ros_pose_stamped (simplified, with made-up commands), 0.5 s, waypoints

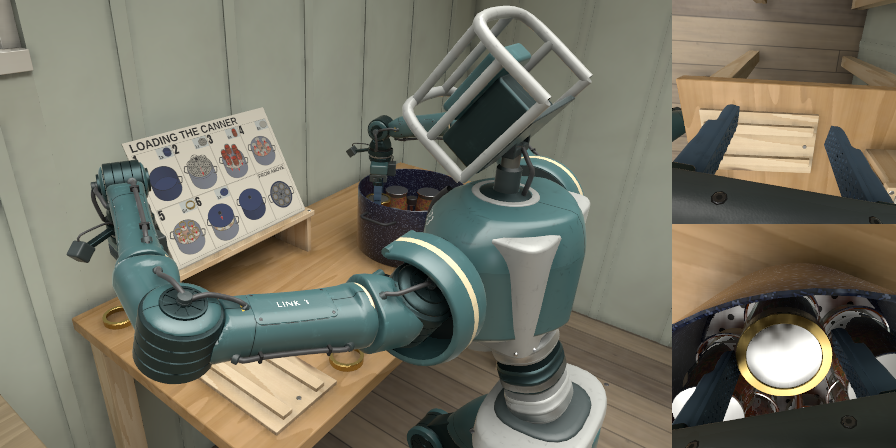R 547 -413 139, -1 0 -100, 51 -86 0, 79. L 440 398 261, 0 0 -100, 99 -17 0, 74. Base. Camera -247 755 765, 56 -69 -45, -77 -64 1
right_pose: {position: {x: 0.5467, y: -0.4126, z: 0.1393}, orientation: {x: -0.964, y: -0.267, z: 0.003, w: 0.001}}
right_gripper: {position: 0.0785}
left_pose: {position: {x: 0.4399, y: 0.3981, z: 0.2607}, orientation: {x: 0.765, y: 0.644, z: 0.001, w: 0.000}}
left_gripper: {position: 0.0741}
base: {forward: 0.0000, left: 0.0000, turn_left: 0.000}

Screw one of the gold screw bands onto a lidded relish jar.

right_pose: {position: {x: 0.5463, y: -0.4119, z: 0.1659}, orientation: {x: -0.848, y: -0.530, z: 0.002, w: 0.000}}
right_gripper: {position: 0.0575}
left_pose: {position: {x: 0.4396, y: 0.3983, z: 0.2605}, orientation: {x: 0.765, y: 0.644, z: 0.001, w: 0.000}}
base: {forward: 0.0000, left: -0.0001, turn_left: 0.000}
